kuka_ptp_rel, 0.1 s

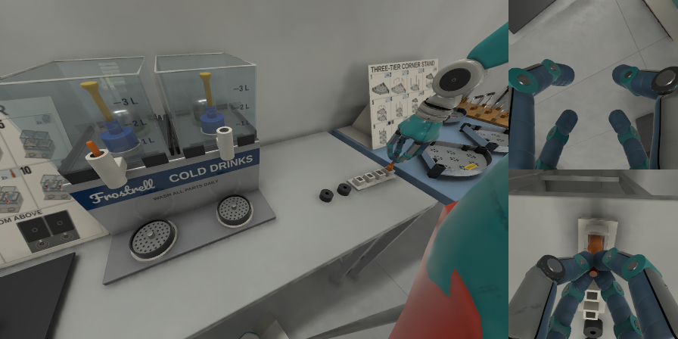R joints 25 105 -86 101 101 -24 -125, 203 -634 814, 7 -2 -100, -52 85 -5, 3, tips 0 -8 124, 9 0 124, 0 9 124, -8 0 123. L joints 93 105 -122 135 -99 56 -44, 272 428 943, 1 0 -100, 0 -100 0, 45, tips 0 30 123, 29 0 123, 0 -29 123, -29 0 123. Torso joints 503. Base. Head -38 40. Camera 143 -52 1106, 60 -47 -64, -62 -79 0

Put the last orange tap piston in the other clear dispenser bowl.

R: PTP_REL {A1 0.22, A2 1.31, A3 0.36, A4 1.04, A5 0.51, A6 -0.58, A7 -0.35}
R: GRIP(0.0)
L: PTP_REL {A1 -0.02, A2 0.04, A3 -0.02, A4 -0.01, A5 0.00, A6 -0.03, A7 -0.06}
L: GRIP(46.1)
